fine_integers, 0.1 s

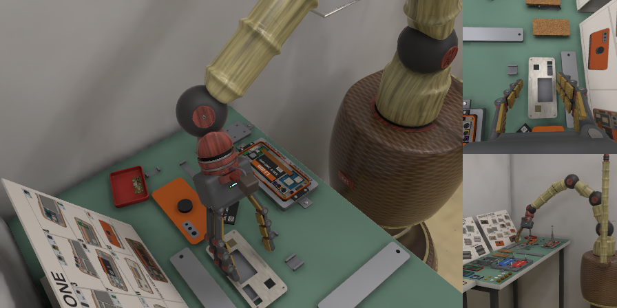R 640 180 898, 0 49 -87, 99 13 7, 80. Base. Camera 843 512 1567, -33 -61 -72, -86 51 -4
64010,18016,89811,-18029,-20911,-5427,7985,0,0,0

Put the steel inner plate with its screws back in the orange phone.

64446,18355,89311,-18001,-20720,-5751,7985,11,-16,0
